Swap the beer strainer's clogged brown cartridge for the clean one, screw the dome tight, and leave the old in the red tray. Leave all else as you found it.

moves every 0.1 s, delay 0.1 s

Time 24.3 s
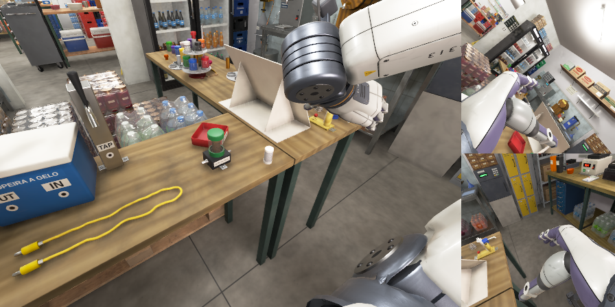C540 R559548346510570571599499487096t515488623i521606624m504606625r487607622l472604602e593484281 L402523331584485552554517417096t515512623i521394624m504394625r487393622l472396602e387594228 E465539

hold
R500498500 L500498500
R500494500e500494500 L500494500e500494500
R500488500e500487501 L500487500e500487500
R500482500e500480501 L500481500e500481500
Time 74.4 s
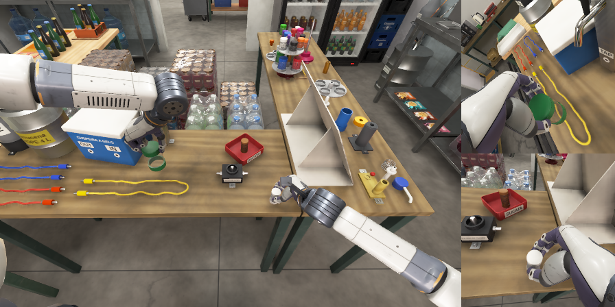C548 R542650342454587518537500593025t515525624i524565626m506565625r490541566l478539559e615606251 L445609355500600500599500486046t515485624i524424625m506424625r490457556l478458551e405533312 E510548

Rt503530490i498485495m499487495
R500497500r500500497
R500491500i498485495r500500497l500500498
R500481501m500487495l500500498e505492506
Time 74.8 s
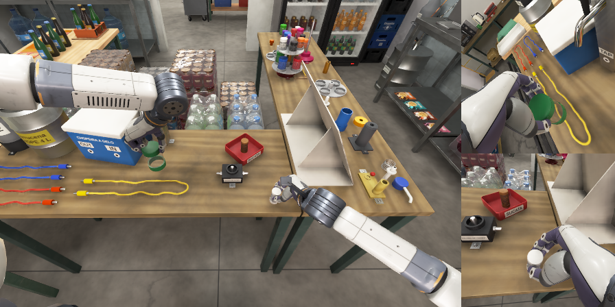C548 R542649342454587518537500593022t515528624i524565626m506565625r491541562l479539556e615606251 L445609355500600500599501486046t515485624i524424625m506424625r490457556l478458551e405533312 E510548

R499471501r499500497l500501498e507488509
R494467504r499500497l501501498 Lt502488498i498507499
R486469510
R477476517r500501497l500501498
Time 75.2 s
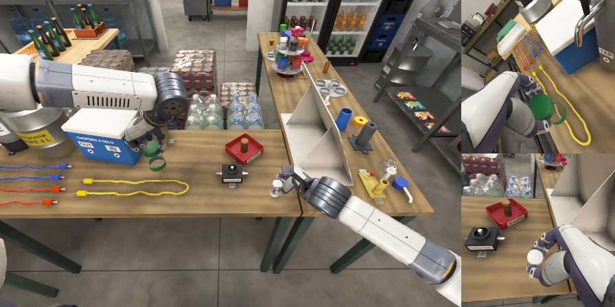C548 R539637344454587518537500593022t515528624i524565626m507565625r490540559l479540553e615603257 L445609355499600500599501486046t516485624i524424625m506424625r490457556l478458551e404533312 E510548

R469485523 Lt501486498m501507498
R463493525
R462498525499500499500r500501499l500501499e465503532 Lt500484498i499508499
R464500525499500498500e466500530 Lm500507498
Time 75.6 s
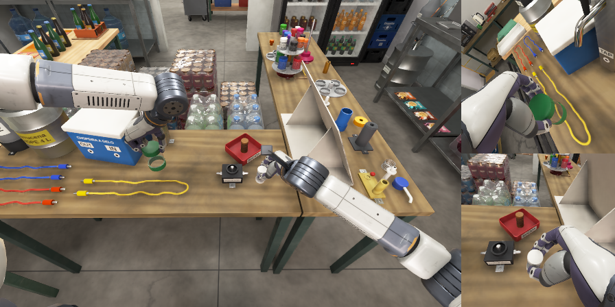C548 R526632353454587518537501593022t515528624i524565626m507565625r490541557l478541552e603604269 L445609355499600500599501486046t516485624i523424625m507424625r490457556l478458551e405533312 E510548

R465501525e465499528
R466502524500500498500r500501499e464499525 Lt500485498
R467502523e465497522
R472501519500500499500 Lt500486498i499507499m500506498
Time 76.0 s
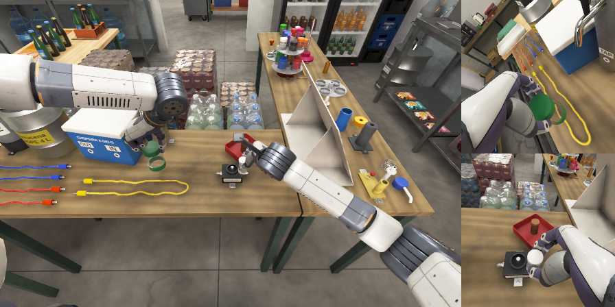C548 R511633363456588517537501593022t515528624i524565626m507565625r490543556l478542551e588603280 L445609355499600500599501486046t515485624i523424625m506424625r490457556l478458551e405533312 E510548

R480501513 Lt500487498
R488500507
R496500503 Lt500486498
R500500501
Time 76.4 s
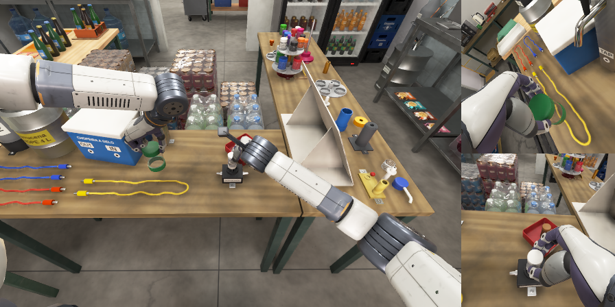C548 R506633367456588517537500593022t515528624i524565626m507565625r490543556l478542551e582603283 L445609355499600500599501486046t515485624i523424625m506424625r490457556l478458551e405533312 E510548

hold
hold
R500501500
R500502500
R501504499501500500500
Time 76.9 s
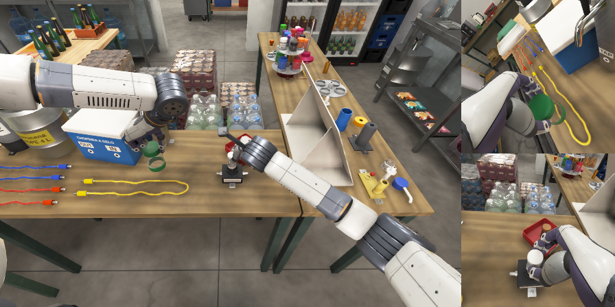C548 R506634368456588517537500593022t515528624i524565626m507565625r490543556l478542551e582603283 L445609355500600500599500486046t515485624i523424625m506424625r490457556l478458551e405533312 E510548

R501506499
R501509499
R501511499
R500511499
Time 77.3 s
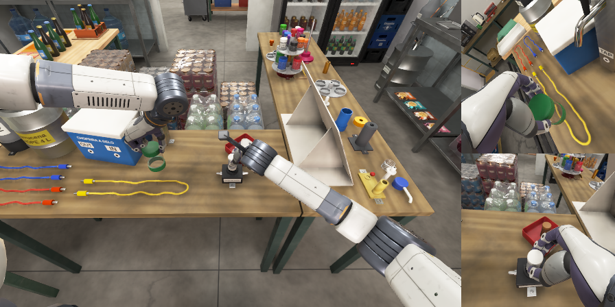C548 R506637367456588518537499593022t515528624i524565626m507565625r490543556l478542551e582604282 L445609355500600500599501486046t515485624i523424625m506424625r490457556l478458551e405533312 E510548

R501511499
hold
R501508499499500499500
hold
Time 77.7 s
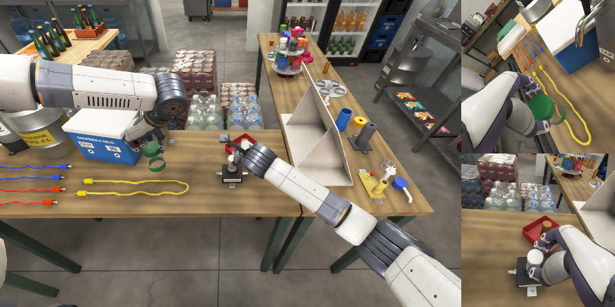C548 R506638368456588519537499593022t516528624i524565626m507565625r490543556l478542551e582605282 L445609355500600500599501486046t515485624i523424625m506424625r490457556l478458551e405533313 E510548

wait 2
R500504500t501515496i499492498m499493498
R500501500t501500500i500499500m500499500
Rt500498500i500502500m500502500
R500500500t500496500i500504500m500504500
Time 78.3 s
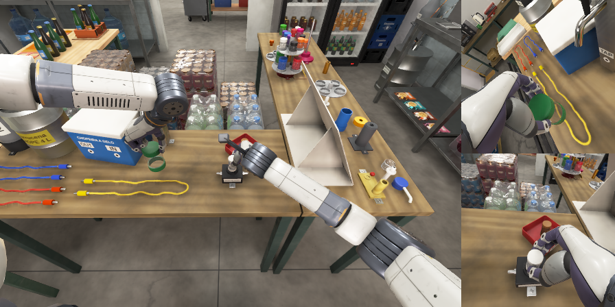C548 R506638367457588518537499593024t516526625i525565626m507565626r490543556l478542551e582605282 L445609355500600500599501486046t515485624i523424625m506424625r490457556l478458551e405533312 E510548

R499495500499499498500t499491500i500510500m500510500r500499502l500499501
R499488500498496495500i499510500m500509500r500497503l501498505
R498480500498493491500t499495500i499506500r500498506l500499503e500481516
R498478501498491488500t500499500m500502500r500499504l501498505
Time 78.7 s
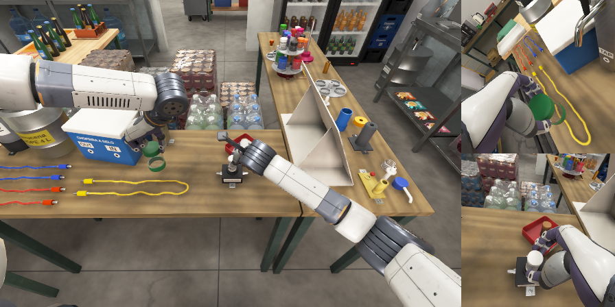C548 R506636367459590516535499594040t515519625i525574626m507573626r490541558l478541553e581603283 L445609355500600500599501486046t515485624i523424625m506424625r490457556l478458551e405533312 E510548

R497483502497491486500t500501500i500499500l500499504
R497491501497490486500t500508500i500493500m500494500r500500505l501499504
R497496501497490487500t500513500i500486500m500488500
R498499501497490487500t500512500i500486500m500487500
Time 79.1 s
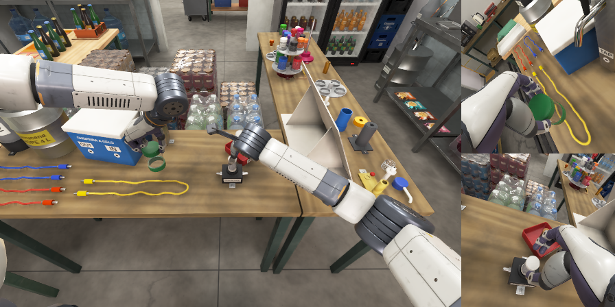C548 R506630367477597507520497598036t515522625i524572626m507572626r490540564l479539559e579594291 L445609355500600500599501486046t515485624i523424625m506424625r490457556l478458551e405533312 E510548

R497499501497490487500t500512500i500487500m500487500
R498499501497491487500t500504500m500494500
R497500500497492489500t500504500m500495500
R498500500498495492500t500502499i499498499m500498499
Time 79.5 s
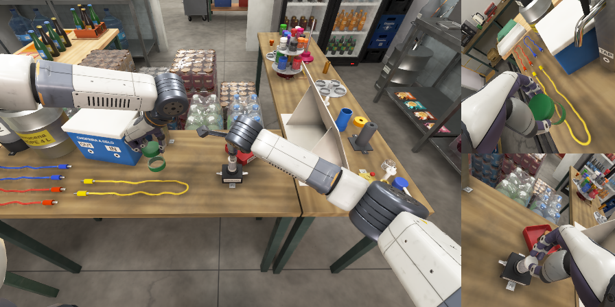C548 R505629367494600501507499600010t515533625i524557626m507559626r490540566l479539559e575589295 L445609355499600500599501486046t515485624i523424625m506424625r490457556l478458551e405533312 E510548

R499500500499497496500t500508498i499496498m499495498r500500498l500500499
Rt500502500i500500499m500499500r499500500l500500501
hold
Rr500500501l500500501
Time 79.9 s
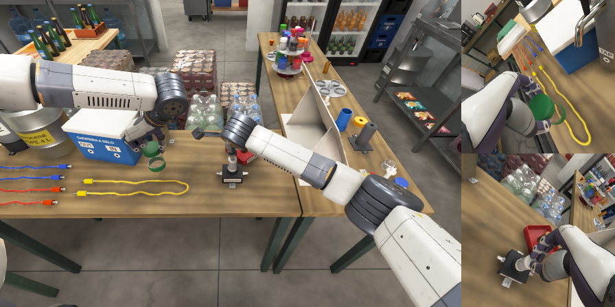C548 R505629367500600499503501600002t515538624i523555625m506556625r490540565l479539559e574588296 L445609355500600500599501486046t515485624i523424625m506424625r490457556l478458551e405533312 E510548

Ri500501501m500501500
R500501500
R500503500
R500507500
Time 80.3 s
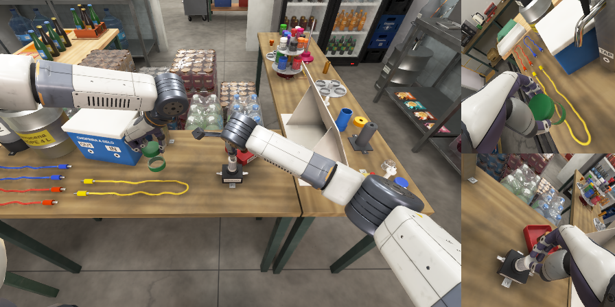C548 R505630367500600499503501600005t515536625i524557626m506557625r490540566l479539560e574588296 L445609355500600500599500486046t515485624i523424625m506424625r490457556l478458551e405533312 E510548

R500510500
R500513500
R501518499
R502521500i501502500e500505498
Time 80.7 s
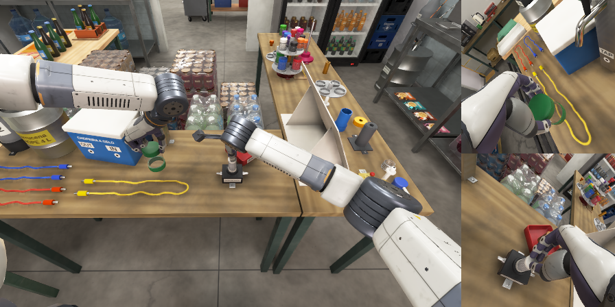C548 R505633368499600500503500600005t515536625i523555625m506557625r490540566l479539560e574590296 L445609355500600500599500486046t515485624i523424625m506424625r490457556l478458551e405533313 E510548

R502522500
R502522499499500499500
R502525500i500502501
R502526500
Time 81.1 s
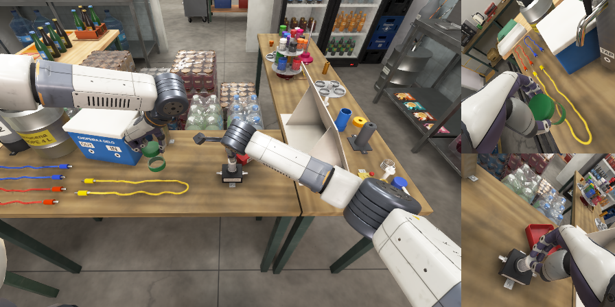C548 R505634369499600501502499600004t515538624i524557625m506557625r490540566l479539560e573590297 L445609356499600501599501486046t515485624i523424625m506424625r490457556l478458551e404533314 E510548

R502524501 Lt500486498i500507499
R503520500m500501501
R503514500t501497501
R503508500
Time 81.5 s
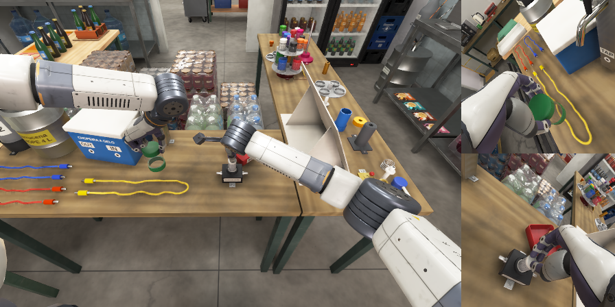C548 R505634369499600501502499600003t514538624i523557625m506556625r490540566l479539560e573590296 L445609356500600501599501486046t514485624i524424625m506424625r490457556l478458551e405533314 E510548

R502501500
R503495500t501497501
R503491499500501500500
R509487495501502503500t500489500i500512500m500512500
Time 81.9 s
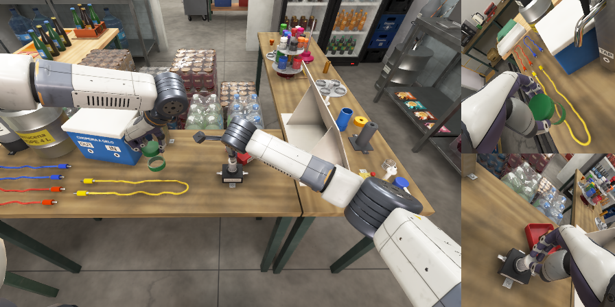C548 R506632367500600500503500600007t515535625i524558626m506557626r490540566l479539560e574589295 L445609355500600500599500486046t514485624i524424625m506424625r490457556l478458551e405533312 E510548

R519488489501504507500t500481500i500519500m500520500
R530490485502507510500e539507484
R537493481502508512500i500510499e545509478
R536494481502508512500e543510475
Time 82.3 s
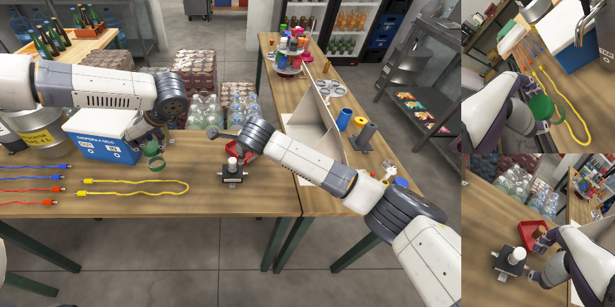C548 R516627362487599503512498599044t515518625i524576626m506577626r490540566l479539560e589591289 L445609355500600500599500486046t514485624i524424625m506424625r490457556l478458551e405533312 E510548

R528496485502506510500e532509478
R517497491501504507500
R507500496500502503500
hold
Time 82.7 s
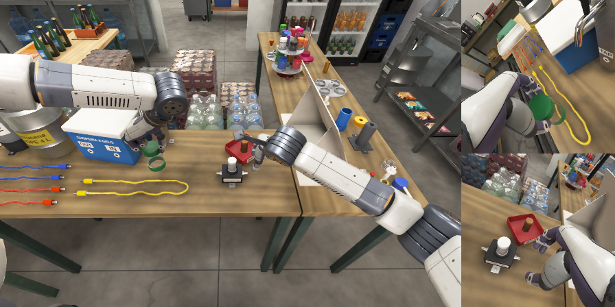C548 R524626358477597506518498598046t515516625i524577625m506577626r490540566l479539560e597594283 L445609355500600500599500486046t514485624i524424625m506424625r490457556l478458551e404533312 E510548

hold
Lt502486498i499506499m499506499
R501500499
R506500497500501501500
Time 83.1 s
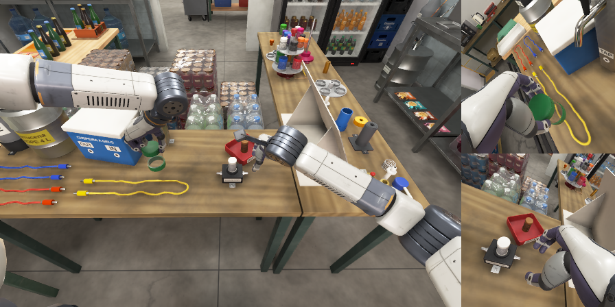C548 R524626358477597506518498598046t515516625i524577625m506577626r490540566l479539560e598594283 L445609355500600500599500486046t515485624i524424625m506424625r490457556l478458551e405533312 E510548

R512500494501502503500 L501500500
R523501489501504507500 L508500502
R532501484502506509500 L518500503
R539501480502507511500 L533501506
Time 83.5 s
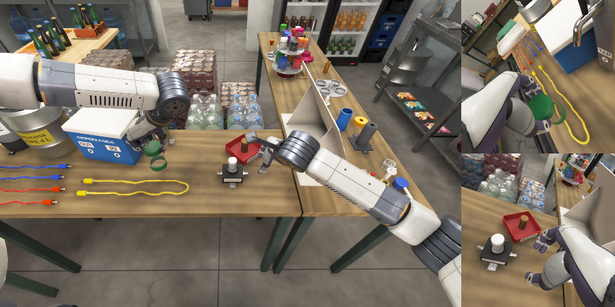C548 R532626353470595509524498597046t515516625i524577625m506577626r490540566l479539560e607596274 L449609356500600500599500486046t515484624i524424625m505424625r490457556l478458551e408533314 E510548

R540501479502507511500e537500460 L544501509e538500519
R539502480502507511500e535496459 L552502511501500500500e547501520
R536501482502507510500 L555502512e550503518
R527501486501505508500 L556502511e551506515
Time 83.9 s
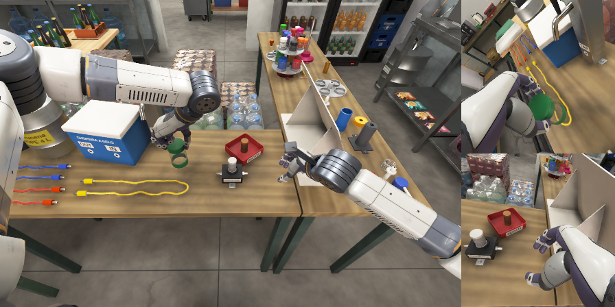C548 R547626345457589516534499594046t515516625i524577625m506577626r490540566l479539560e620596258 L468610360499600501599501487046t515484624i524424625m505424625r490457556l478458551e425534321 E510548

R518501491501503505500 L556502511e552508512
R508501496500502503500 L556501512501500499500e553509509
R503501499500501501500 L554503512e552510505
R500500500 L550505511e550512502
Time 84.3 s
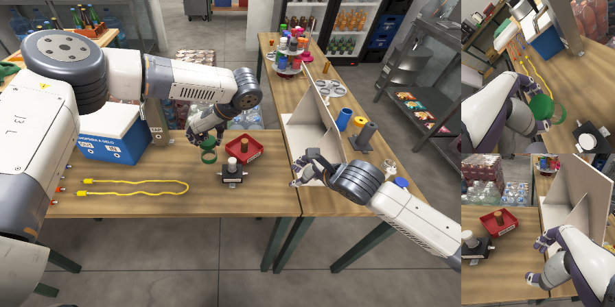C548 R552626343453587518537501593046t515516625i524577625m506577626r490540566l479539560e624595252 L491610365500600501599500487046t515484624i524424625m505424625r490457556l478458551e447538325 E510548

L544510509501501500500e546513499
L530518506t500486498i500507499
L516526503
L505530502
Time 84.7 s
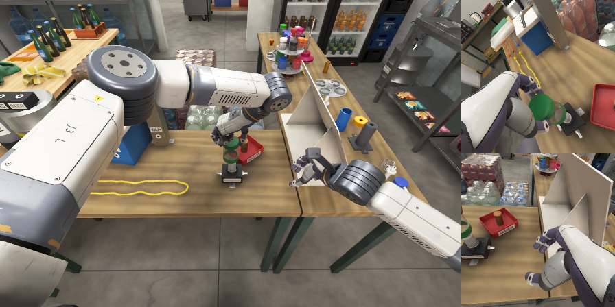C548 R552626343453587518537500593046t515516625i524577625m506577626r490540566l479539560e624595252 L504617368500600502599501486046t515484624i525424625m505424625r490457556l478458551e462544325 E510548

L501529501
L499523500
L500517499
L500513500
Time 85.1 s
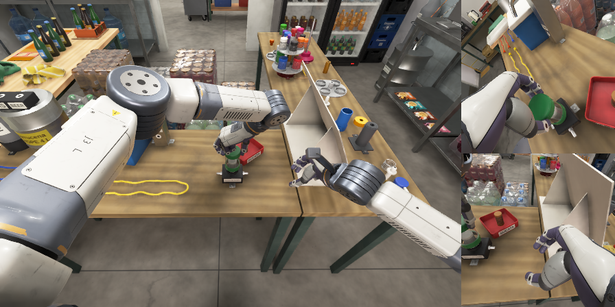C548 R552626343453587518537500593046t515516625i524577625m506577626r490540566l479539560e624595252 L505627368500600502599501486046t515484624i525424625m505424625r490457556l478458551e464551324 E510548

L500511500
L500507500
L500505500
Lt501488499i499507499m501506499
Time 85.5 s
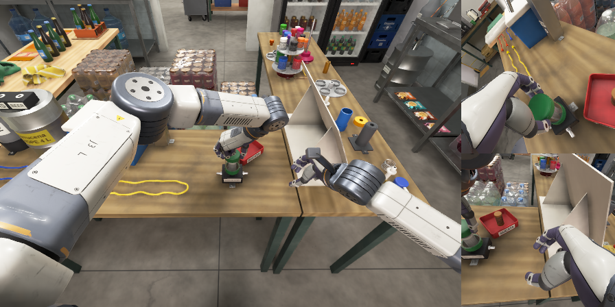C548 R552626343453587518537500593046t515516625i524577625m506577626r490540566l479539560e624595252 L505630368500600502599501486045t514484624i525424625m505424625r490457556l478458551e465553324 E510548

hold
hold
hold
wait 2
Le496512500
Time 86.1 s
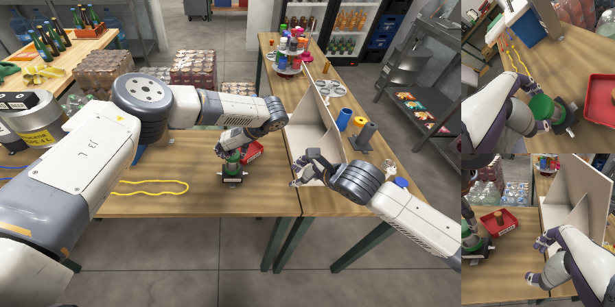C548 R552626343453587518537500593046t515516625i524577625m506577626r490540566l479539560e624595253 L505630368500600503599501486046t515484624i525424625m506424625r490457556l478458551e464553325 E510548

Le494520500
Le493523499
Le494523498
Le494523497
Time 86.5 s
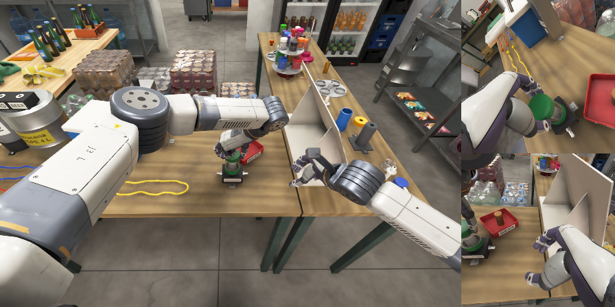C548 R552626343453587518537500593046t515516625i524577625m506577626r490540566l479539560e624595253 L505630368500600502599501486046t515484624i525424625m506423625r490457556l478458551e462561324 E510548

hold
hold
hold
L500503500500506500500
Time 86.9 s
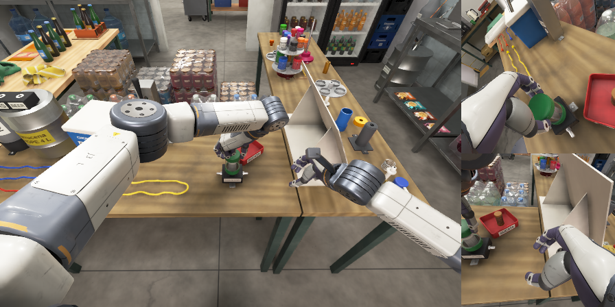C548 R552626343453587518537500593046t515516625i524577625m506577626r490540566l479539560e624595253 L505630368500600503599501486046t515484624i525424625m506423625r490457556l478458551e461564324 E510548

L500503500500514500500
L500503500500524500500
L500503500500531500500
L500502501499540500500
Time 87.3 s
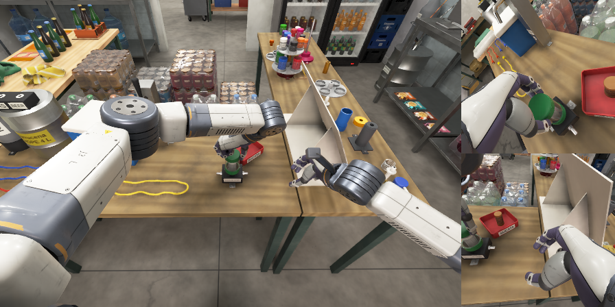C548 R552626343453587518537500593046t515516625i524577625m506577626r490540566l479539560e624595253 L505630368501600503591501458046t515484624i525424625m506423625r490457556l478458551e454563325 E510548

L500502501499548500500
L500502500499553500500e456486500
L500502500500556500500
L500502500500557500500e452486494
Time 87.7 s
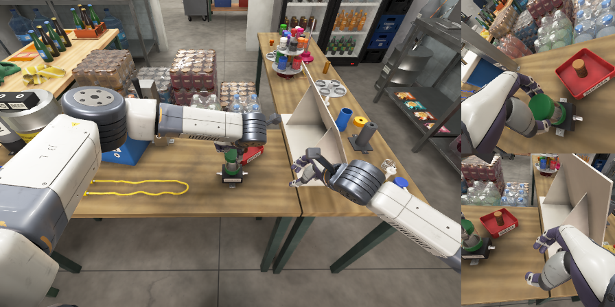C548 R552626343453587518537500593046t515516625i524577625m506577626r490540566l479539560e624595253 L505631368502600501541500409046t514485624i525424625m506424625r490457556l478458551e437558325 E510548

L500502500499557500500t502487498i498506499
L500502500499558500500e458488490
L500502500499555499500e467485491
L500502499500547499500e481482495
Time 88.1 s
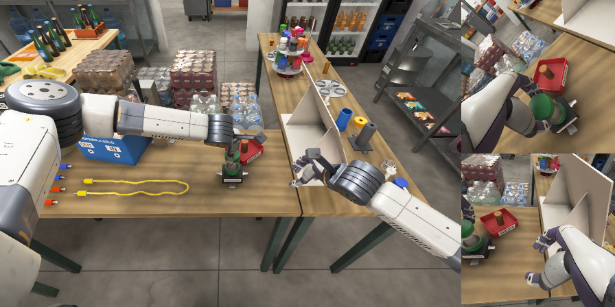C548 R552626343453587518537500593046t515516625i524577625m506577626r490540566l479539560e624595253 L505630368501600499464499407046t516485624i524424625m506424625r490457556l478458551e422551322 E510548

L500502499500537499500
L500502499499532500500t500486498i499508499m500507499
L500502499499530500500
L500502500500528500500
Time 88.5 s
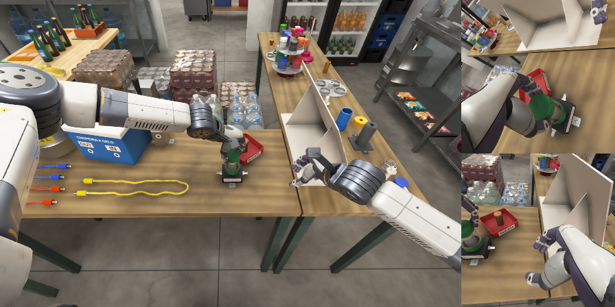C548 R552626343453587518537500593046t515516625i524577625m506577626r490540566l479539560e624594252 L505630368501600498425499434046t515484624i524424625m506424625r490457556l478458551e419546321 E510548

L500501500500527500500
L500501500500526500500e495530498
L500501500499528500500e495541496
L500501500499533500500t500486498i500506499m500505499e503547496
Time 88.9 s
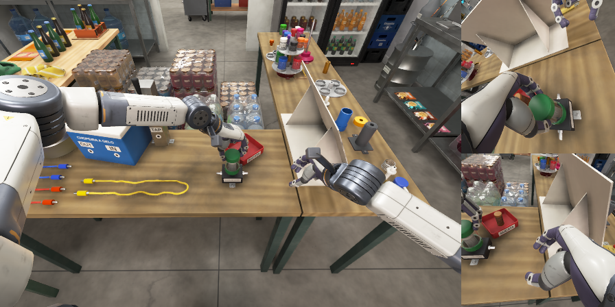C548 R552626343453587518537500593046t515516625i524577625m506577626r490540566l479539560e624595252 L505631368500600498406499467046t516485624i524424625m506424626r490457556l478458551e418556320 E510548

L500501500499539500500e515545498
L499501500499545500500t499488499
L500501500499550500500
L500501500500553500500
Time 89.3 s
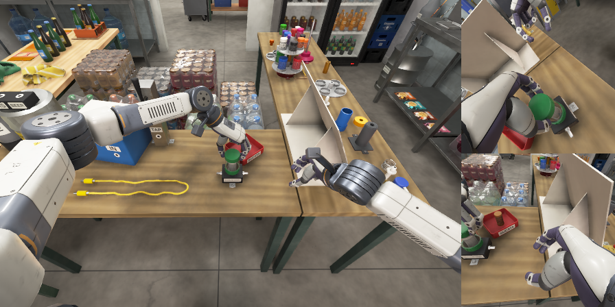C548 R552626343453587518537500593046t515516625i524577625m506577626r490540566l479539560e624595252 L505631368499600497404499527046t515484625i524424625m506424626r490457556l478458551e429569321 E510548

L500501500500553500500
L500501500500547500500
L500501500500539501500
L500501500500528501500t500493499i499504500m500503499
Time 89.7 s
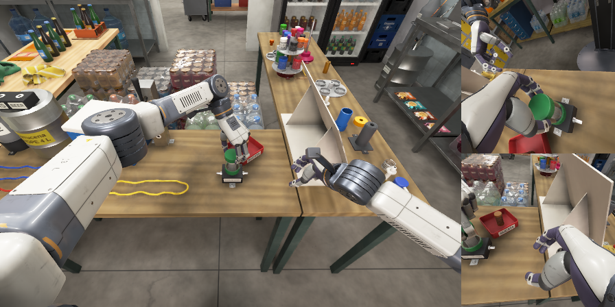C548 R552626343453587518537500593046t515516625i524577625m506577626r490540566l479539560e624595252 L505631368499600498440501580046t515485625i524424625m506424626r490457556l478458551e453568324 E510548

Lt500499500i500501500m500501500
Lt500501500i500498500m500498500
L500500501501498501500t500503500i500495500m500495500e498497502
L500500501501493501500t500506500i500492500m500491500r500501501l500501501e488496503
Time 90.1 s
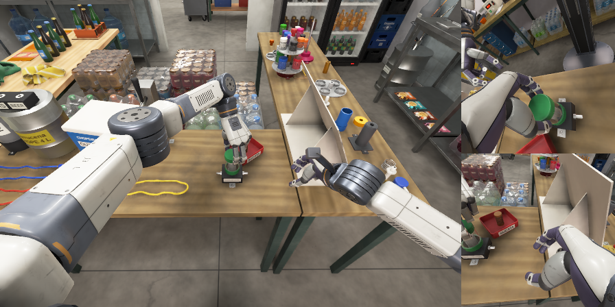C548 R552626343453587518537500593046t515516625i524577625m506577626r490540566l479539560e624595252 L505631367498600498450500587050t515487625i524422625m506422626r490457556l478458551e460567323 E510548

L500500501501484501500t500506500r500502504
L499500500500475500500t500503500r500501504l501502505
L498500500500465499500m501499500r500501507l501501504
L499500501501457499500t500499500l501502504e439504495
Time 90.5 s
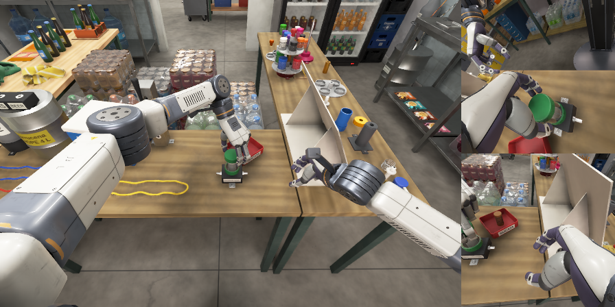C548 R552627343453587518537500593046t515516625i524577625m506577626r490540566l479539560e624595252 L505631368498600498425499566062t515492625i524416625m506415625r490459561l479460555e444568324 E510548

L499500501501451500500r500501505l500501504
L500499500501449500500r500500502l500500504e443495488
L500499500501450499500r500500502e453486490
L501499500501453499500e467468495
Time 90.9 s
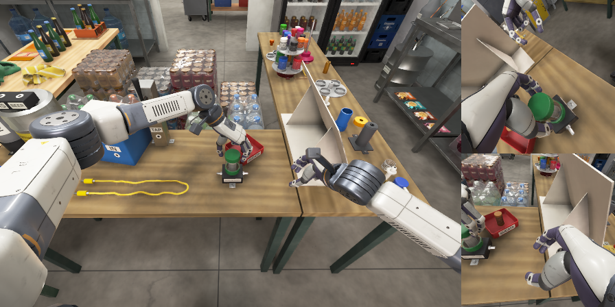C548 R552626343453587518537500593046t515516625i524577625m506577626r490540566l479539560e624595252 L505631368498600498400498502061t515491625i524416625m507415625r490460565l478461559e422566320 E510548

L501500500501462499500e483458500
L500499500501470499500e494459502
L499500500500473500500
L500500500500474500500e507468503
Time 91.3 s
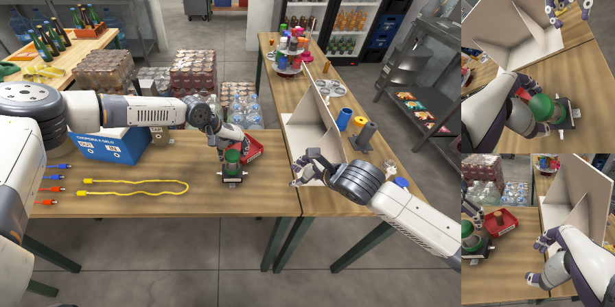C548 R552626343453587518537500593046t515516625i524577625m506577626r490540566l479539560e624595252 L505631368500600499408499460061t515491625i524416625m507415625r490460566l479461560e418554320 E510548

L501501499500475500500e510473503
L501500499500475500500
L501500500500475500500
L500499501500474500500
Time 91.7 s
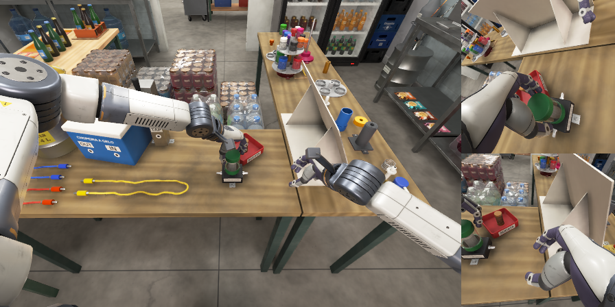C548 R552626343453587518537500593046t515516625i524577625m506577626r490540566l479539560e624594252 L505631368500600499431499428061t515491625i524416625m507415625r490460566l479461560e421544321 E510548

L499500501500467500500e504512502
L500500501501456500500e514512505
L501500500501450500500
L502500500501447500500e535510509
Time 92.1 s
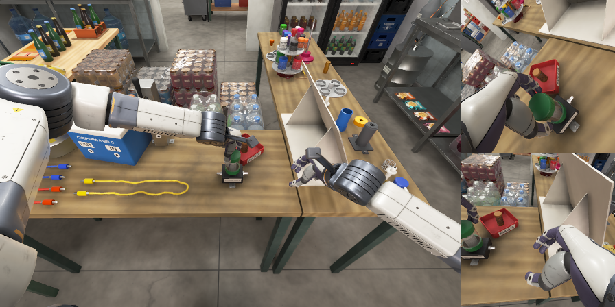C548 R552626343453587518537500593046t515516625i524577625m506577626r490540566l479539560e625594252 L505631368501600499472500404061t515491625i524416625m507415625r490460566l479461560e423547322 E510548

L501500500500446501500
L501500500500447501500
L500501499499447501500e545514504
L500501499499447501500
